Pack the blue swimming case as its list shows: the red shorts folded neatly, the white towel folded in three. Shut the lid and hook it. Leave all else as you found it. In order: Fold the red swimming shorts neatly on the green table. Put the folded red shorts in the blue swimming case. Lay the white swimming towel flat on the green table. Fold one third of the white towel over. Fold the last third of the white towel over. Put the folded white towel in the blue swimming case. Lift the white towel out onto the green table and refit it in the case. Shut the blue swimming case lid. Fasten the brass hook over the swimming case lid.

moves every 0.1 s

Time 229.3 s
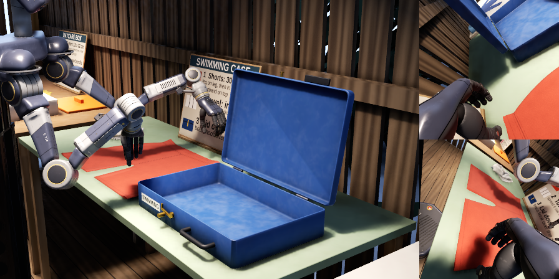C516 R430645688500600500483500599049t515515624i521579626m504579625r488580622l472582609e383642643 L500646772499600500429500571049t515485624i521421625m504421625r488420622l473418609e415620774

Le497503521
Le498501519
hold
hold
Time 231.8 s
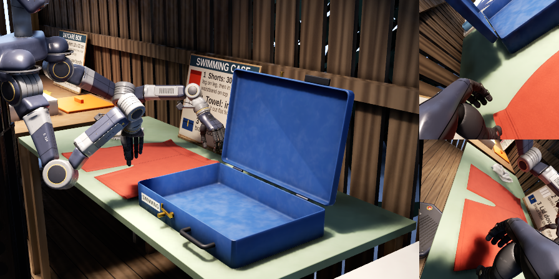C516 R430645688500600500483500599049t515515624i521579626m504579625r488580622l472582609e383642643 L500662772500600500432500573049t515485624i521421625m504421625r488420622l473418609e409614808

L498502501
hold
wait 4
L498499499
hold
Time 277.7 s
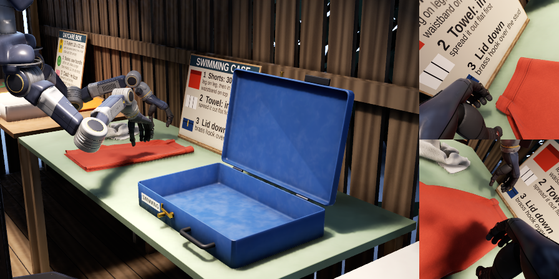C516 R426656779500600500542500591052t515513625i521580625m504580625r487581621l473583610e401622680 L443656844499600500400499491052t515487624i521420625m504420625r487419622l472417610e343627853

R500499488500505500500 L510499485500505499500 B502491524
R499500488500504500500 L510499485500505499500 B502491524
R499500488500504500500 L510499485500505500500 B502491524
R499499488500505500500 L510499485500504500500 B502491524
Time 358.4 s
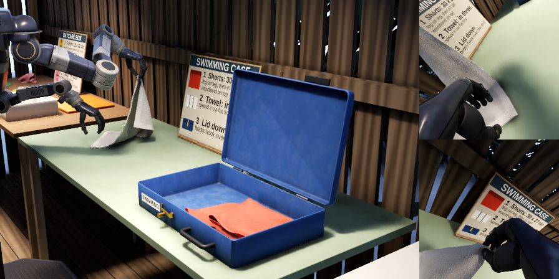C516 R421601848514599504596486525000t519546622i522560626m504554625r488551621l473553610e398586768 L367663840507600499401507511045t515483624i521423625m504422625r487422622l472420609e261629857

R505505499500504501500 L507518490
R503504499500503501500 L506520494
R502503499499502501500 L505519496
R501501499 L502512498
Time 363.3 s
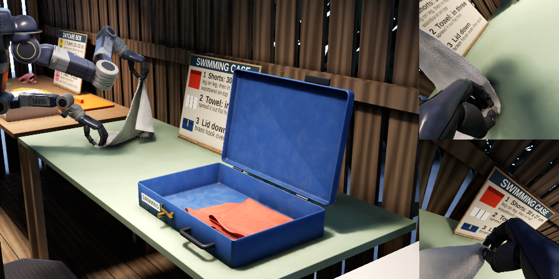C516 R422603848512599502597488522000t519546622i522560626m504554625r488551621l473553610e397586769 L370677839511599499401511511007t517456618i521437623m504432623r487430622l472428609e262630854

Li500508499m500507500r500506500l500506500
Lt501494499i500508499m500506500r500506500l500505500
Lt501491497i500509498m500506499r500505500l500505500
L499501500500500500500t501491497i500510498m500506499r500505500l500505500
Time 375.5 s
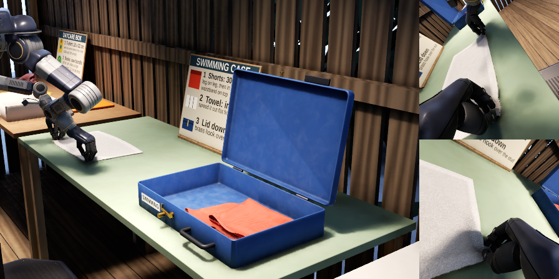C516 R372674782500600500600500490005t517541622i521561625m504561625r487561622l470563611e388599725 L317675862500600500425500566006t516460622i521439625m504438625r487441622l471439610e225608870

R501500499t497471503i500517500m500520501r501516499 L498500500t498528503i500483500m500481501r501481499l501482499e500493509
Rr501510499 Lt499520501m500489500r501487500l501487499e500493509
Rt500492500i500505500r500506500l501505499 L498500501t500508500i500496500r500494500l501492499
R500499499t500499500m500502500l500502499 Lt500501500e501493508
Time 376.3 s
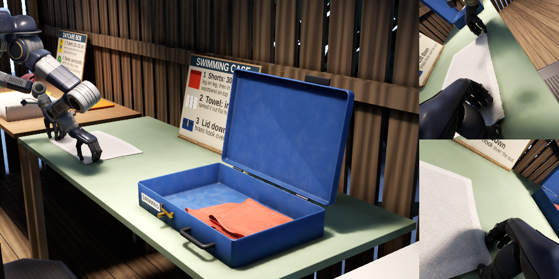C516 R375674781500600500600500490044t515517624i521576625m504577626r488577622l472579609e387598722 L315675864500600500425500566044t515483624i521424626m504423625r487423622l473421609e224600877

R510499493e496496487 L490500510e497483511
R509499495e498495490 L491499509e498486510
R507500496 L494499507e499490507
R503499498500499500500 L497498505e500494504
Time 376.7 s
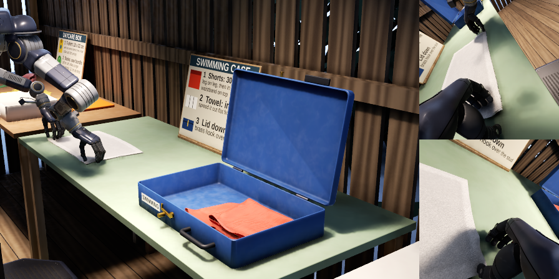C516 R379674779500600500600500490044t515517624i521576625m504577626r488577622l472579609e386596718 L311675868500600500425500566044t515483624i521424626m504423625r487423622l473421609e223594882

R500496500499497500500 L499497504
R498492502500495500500e501497498 L500494503
R498490504500493500500e500496495 L501490503500499500500
R497487505500490500500e502493497 L503487502500498500500
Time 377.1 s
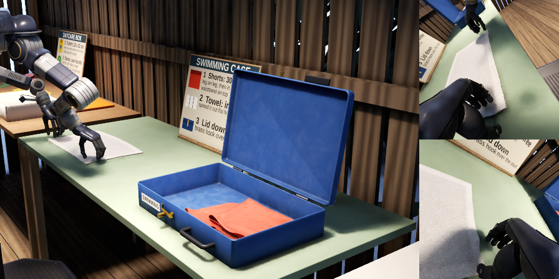C516 R378671780500600499600500498044t515517624i521576625m504577626r488577622l472579609e387594717 L312672870500600500424500565044t515483624i521424626m504423625r487423622l473421609e223593882

R496484507500488500500e508488500 L504486502500498500500
R495482508500486500500 L506484503500498500500
R494480510500485500500 L507482503500498500500
R492479512501484500500 L509480503500497500500
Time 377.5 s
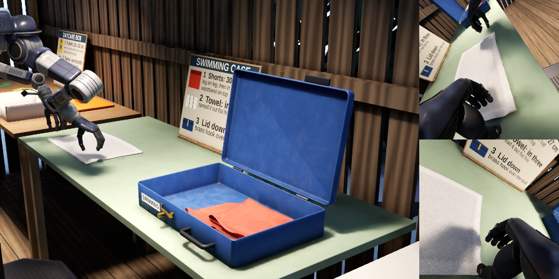C516 R376662784500600499598500521044t515517624i521576625m504577626r488577622l472579609e391588717 L315664871500600499422500563044t515483624i521424626m504423625r487423622l473421609e223591884

R492479512501484500500 L509480503500497500500
R495487507500490500500 L505488501
R498496502500496500500 L501496500
hold
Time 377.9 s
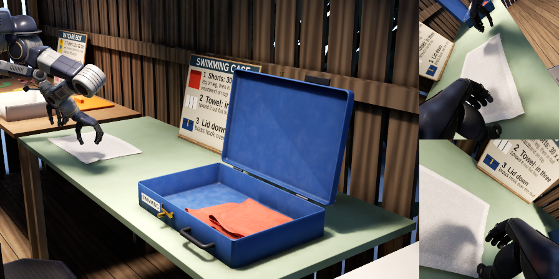C516 R374658787500600499594500534044t515517624i521576625m504577626r488577622l472579609e394583719 L317660872500600499421500561044t515483624i521424626m504423625r487423622l473421609e224589886

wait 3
R500500499
hold
R500500499
hold
hold
R497499504500498500500t500499500i500501500m500501500r500501500l500501500 L502499501t500501500i500499500m500499500r500499500l500499500
R494498508500495500500e505500511 L505499503
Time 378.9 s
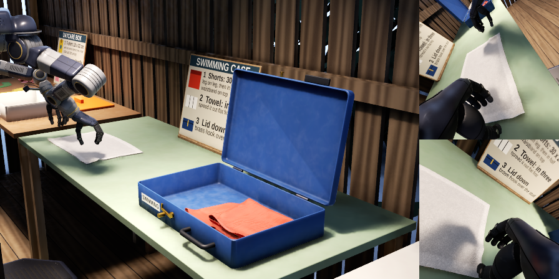C516 R374658788500600500594500535044t515517624i521576625m504577626r488577622l472579609e394583719 L317660873500600500421500561044t515483624i521424626m504423625r487423622l473421609e224589886

R491498511500493500500 L507499504
R491498512500492500500 L508499505500501500500
R490498513500491500500 L508498505
R489498514500490500500 L508498506500501499500
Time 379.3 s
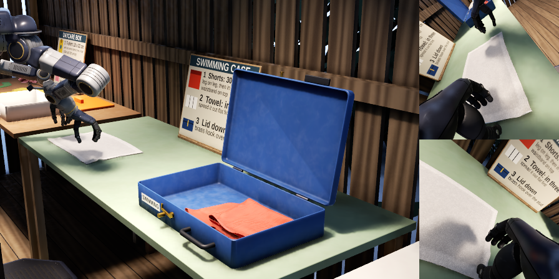C516 R371657793500600499589501546045t515517624i521577625m504578626r488578622l472579609e396584725 L321659875500600499421500562046t515484624i521423626m504423625r487422622l473421609e228590889

R488498515500490500500 L509499506
R488498516501489500500 L510499506500501499500
R488498517501489500500e505500518 L510499506
R487498518500489500500e505501520 L510499507500501500500
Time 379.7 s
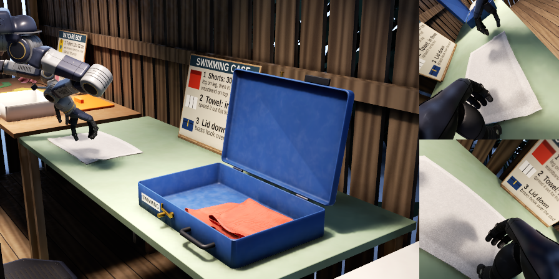C516 R365656801500600500580500560046t515517624i521577625m504578626r488578622l472579609e398585732 L325659878501600499422501563046t515484624i521423626m504423625r487422622l473421609e232591891

R486498519500488500500e504501520 L510499507
R485498519500487500500e504500520 L511498507500501499500
R484498520500487500500e504500521 L512499507
R484499520500487500500e503500522 L512499507499501499500
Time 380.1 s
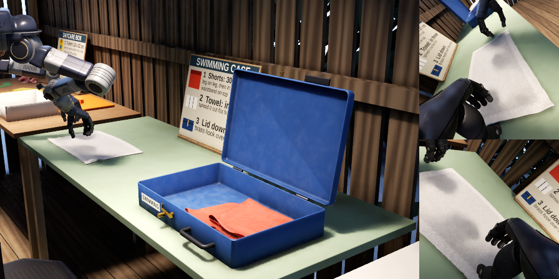C516 R359656810500600499567501574046t515517624i521577625m504578626r488578622l472579609e400585742 L331659882502600499423502564046t515484624i521423626m504423625r487422622l473421609e237592894

R484499521500487500500e503500522 L511499506
R484499522500486500500e502499522 L512499506500501499500
R483499522500486501500e502497523 L512499506500501499500
R483499522501486501500e501496523 L512499506500501499500
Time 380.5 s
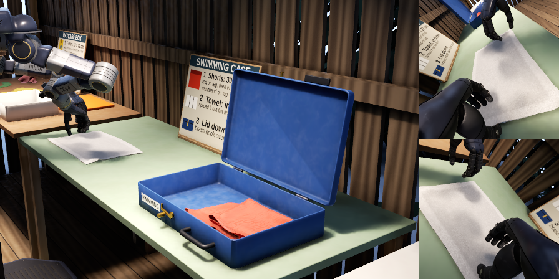C516 R353656819500600498552502585046t515517624i521577625m504578626r488578622l472579609e400585752 L335659885503600498424504565046t515484624i521423626m504423625r487422622l473421609e242593896

R483499522501486500500e500496524 L512499506500502500500
R482499522500486500500 L512499505
R482500523500486500500 L512499505500501499500
R482500523500486500500 L512499505
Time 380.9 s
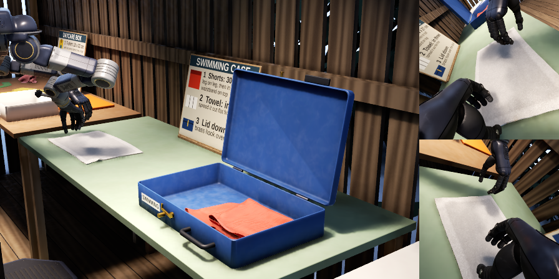C516 R344656830500600498530502595046t515517624i521577625m504578626r488578622l472579609e399584764 L342658888503600497426504567046t515484624i521423626m504423625r487422622l473421609e248593898

R482499523500485500500e497491526 L512500504499501499500e514499504
R481499524500485501500e496489527 L512500504499501499500
R479501526500484501500e494490529 L513500505500502499500
R478502528500483500500e491490532 L513500504
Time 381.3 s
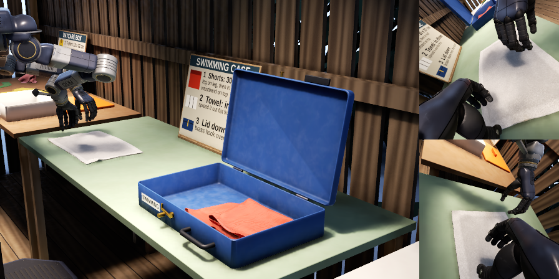C516 R335656842500600497507503600046t515517624i521577625m504578626r488578622l472579609e397580776 L347659891504600496427506568046t515484624i521423626m504423625r487422622l473421609e254593900

R477502529500483500500e489488533 L513501504499501499500
R477503529500483500500e487487533 L513501504499501498500
R478504527500484500500e485489531 L513502503499502499500
R479504525500485500500e484488529 L512503503
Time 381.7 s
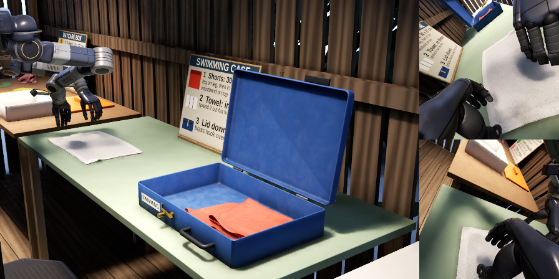C516 R325658855501600496481504598046t515517624i521577625m504578626r488578622l472579609e391575791 L353660893505600494429508570046t515484624i521423626m504423625r487422622l473421609e261594901

R481505522500486500500e483488527 L510503502500501499500
R484506519500488500500 L508504502
R487506515500491500500 L507504501500501499500
R490507511500493500500 L505504501
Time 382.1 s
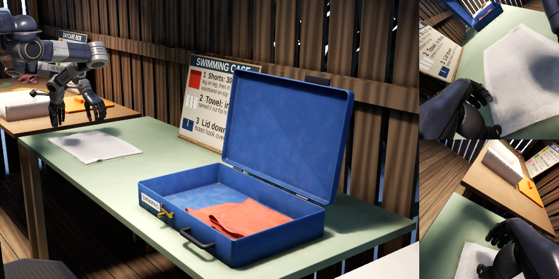C516 R318660864502600496463505593046t515517624i521577625m504578626r488578622l472579609e383571802 L357662894506600493430509571046t515484624i521423626m504423625r487422622l473421609e266595901

R494507507501496501500 L503504499
R497508503501498500500 L502505499
R499513500500499500500 L501511499
R499517499e495509502 L500516499
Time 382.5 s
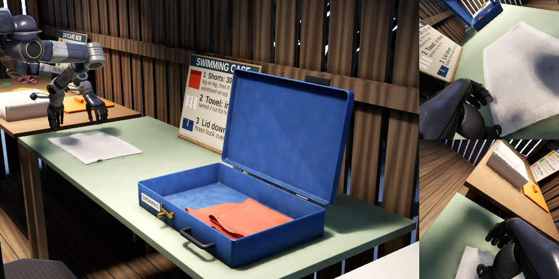C516 R316665867502600496459505591046t515517624i521577625m504578626r488578622l472579609e380573804 L358665895506600493430509571046t515484624i521423626m504423625r487422622l473421609e268597900

R499519498e494512502 L499519499
R499519498 L499519499
R500512498 L499512498
L500503498
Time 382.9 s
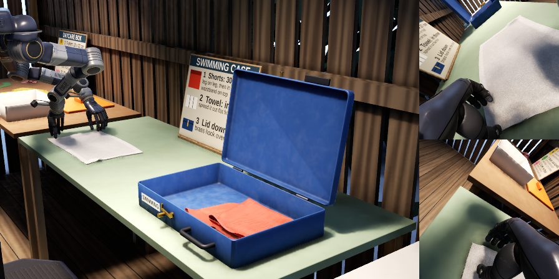C516 R316672866502600496459505591046t515517624i521577625m504578626r488578622l472579609e378578804 L358673895506600493430509571046t515484624i521423626m504423625r487422622l473421609e270600898

hold
hold
hold
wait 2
L500498498
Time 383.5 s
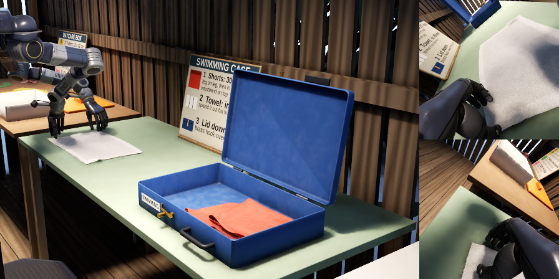C516 R316672866502600496459505591046t515517624i521577625m504578626r488578622l472579609e378578804 L358673895506600493430509571046t515484624i521423626m504423625r487422622l473421609e270600898

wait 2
L500499499
R499499499
L499499500
R499500499 L498500501
R499502498 L497501502
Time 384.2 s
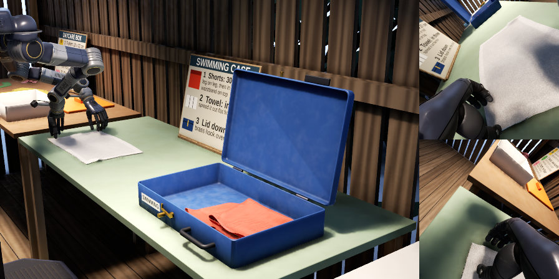C516 R316672866502600496459505591046t515517624i521577625m504578626r488578622l472579609e378578804 L358673895506600493430509571046t515484624i521423626m504423625r487422622l473421609e270600898

R498503498 L497502502
R498503499 L497502502
R499503499 L498503501
R500504499 L499504501
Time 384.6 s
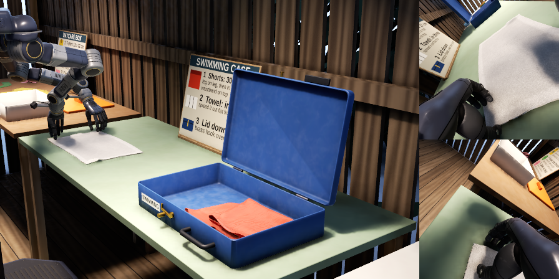C516 R315674866502600496459505591046t515517624i521577625m504578626r488578622l472579609e377579804 L357674897506600493430509571046t515484624i521423626m504423625r487422622l473421609e269601897

R500505499 L499504500
R499504498 L499504499
R499504498 L499504498
hold
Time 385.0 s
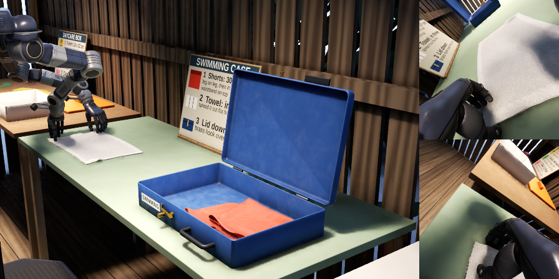C516 R315676866502600496459504591045t515517624i521577625m504577625r488578622l472579609e377581804 L357676897506600493430509571046t515484624i521423626m504423625r487422622l473421609e270602897

L500502499
Ri500501500 L500502499e503498501
hold
hold
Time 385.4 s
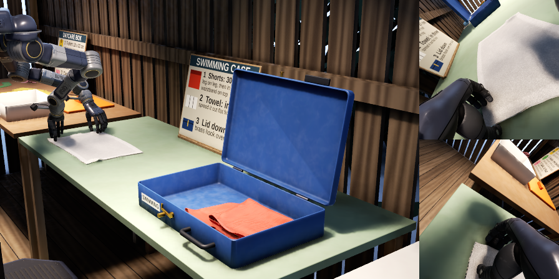C516 R315676866502600496459504591045t515516624i521577625m504577625r488578622l472579609e377581804 L357676897506600494430509571046t515484624i521423626m504423625r487422622l473421609e271601897

hold
R500502498t501503500i500499500m500499500r500494500l500494500 L499502499499500499500t500497500i500503500m500501500r500507500l500506500
Rt501510499i500495500m500497500 Lt500490499i500506499m500503500
Rt501519497i500491499m500495499 L500503498t501481497i499510498m500505499
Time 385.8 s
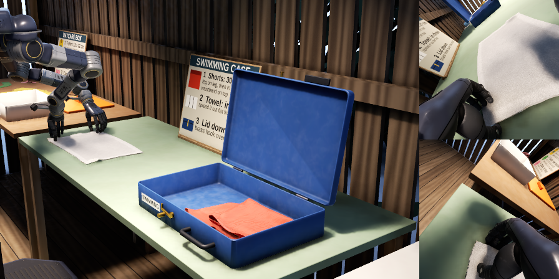C516 R315676867502600496459504591043t515518624i521576625m504576625r488573622l472575609e377581804 L357676897507600493430510571044t515483624i521426626m504424625r487427622l473425609e270601897

R501502497t501520496i500489498m500494499r500497500l500498500 Lt501479496i499510498m500506499r500503500l500503500
R501502497499500499500t502523493i500486497m500492498r500496500l500496500 L501502497499501499500t502476493i499512497m500508498r500503500l500504500
R501501497t502519493i499487497m501491498r500495500l500495500 Lt502481493i500512497m500509498r500505500l500505500
Rt502514495i499490498m501492499r500495500l500494500 L499500498499500499500i500511498m500508499r500505500l500505500
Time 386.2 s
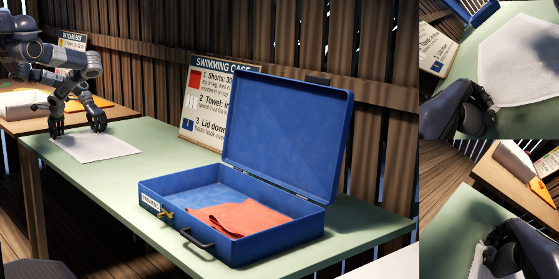C516 R315677866503600495459505591006t516543619i521562623m504566623r488568622l472570609e377581804 L358677897508599492431511571004t517456618i520440622m504433623r487432622l473431609e271602897

Rt501509497i500492498m500494499r500495500l500495500 Lt500492498m500506499r500505500l500505500
R499500498499499500500t501510497i500491498m500495500r500495500l501495500 L500499498t500492498i500508498m500505499r500505500l500505500
R500500498t501511497i500490498m500496500r500495500l501496500 Lt501491497i500509497m501505499r500505500l500505500
Rt501511496i500489497m500496500r500496500l500496500 L501500498500500499500t501490497m501505500r500504500l500504500
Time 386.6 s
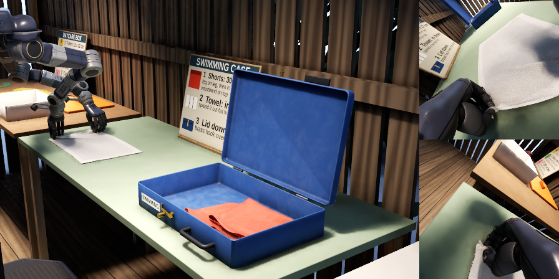C516 R315676866503600494458506591003t516544620i521561624m504561623r488562622l473564609e376580805 L358677896508599491431512571000t517455619i521440623m504439622r487439622l472437609e271602896

R501500497t501513495i500488497m500495499r500496500l500496500 Li500511497r500503500l500503500
Ri499487496m500495499r500497500 Lt500490496m500504500r500503500l500503500
R500501497t501514494i499487496m500495499r500497500l500498500 Lt500489495i499513496m500504499r500503500l500503500
R500501497499500499500t501515494i499486496m500494499l500498500 L500501498500500500500t500488495i499513496m500505499r500503500l500503500
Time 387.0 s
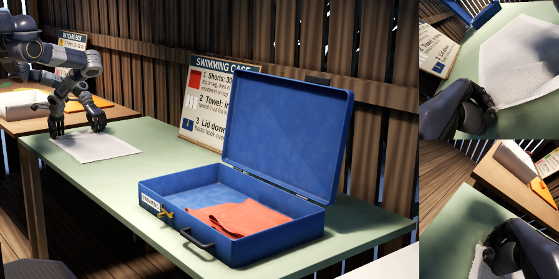C516 R315676865503600494458506591002t516544620i521561625m504560624r488558622l472560609e377580804 L358677896509599491431513571000t517454620i521441624m504441623r487442622l472440609e271602896

Rm500494498r500498500l500498500 L500501498499500500500i499513496
Rt502516493i500485495r500498500l500498500 Lt501487495i499513496r500502500l500502500
R501502497t502517493i500485495m500493498r500497500l500497500 L500501498500500499500t501486494i499514495m500505498r500502500
Rt502517492i499484494 Lt501485493l500502500
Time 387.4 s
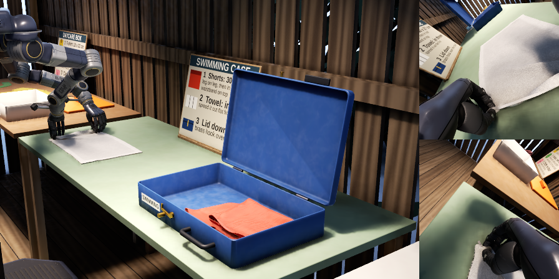C516 R316676865503600494458507591001t517544621i522561625m504559625r488556622l472557609e377579805 L358677896510599490431514571000t517455620i521441625m504442624r487445622l472443609e271603896

R500502497499500500500 L500502498500500500500i500515494m500506498r500502500
Rt501518492i499483494m501493497r500498500l500499500
R501502497
Ll500501500
